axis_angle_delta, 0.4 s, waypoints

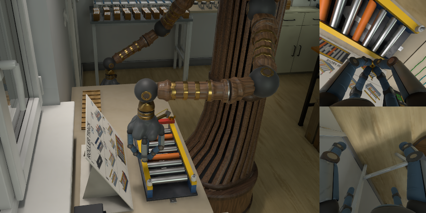R 417 -621 559, 0 0 -100, 0 100 0, 195, tips 0 -110 179, 109 0 179, 0 109 179, -109 0 179. L 748 374 918, -1 -1 -100, -81 58 0, 13, tips 0 16 178, 16 1 178, 1 -17 178, -16 -1 178. Base. Camera 1288 1249 1753, -48 -71 -51, -84 55 3

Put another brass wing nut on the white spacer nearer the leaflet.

right position: 0.0 0.0 -0.1; rotation: -0.53 -0.85 -0.01 0.1; index: 0.0 0.0 0.0; middle: 0.0 0.0 0.0; ring: 0.0 0.0 0.0
left position: 2.3 6.6 -1.3; rotation: 0.05 -0.04 1.00 6.9; gripper: 0.0; thumb: 0.0 -0.8 -0.5; index: -1.4 -0.1 -0.8; middle: 0.0 1.3 -0.7; ring: 1.4 -0.1 -0.8
base: 0.0 0.0 -0.1
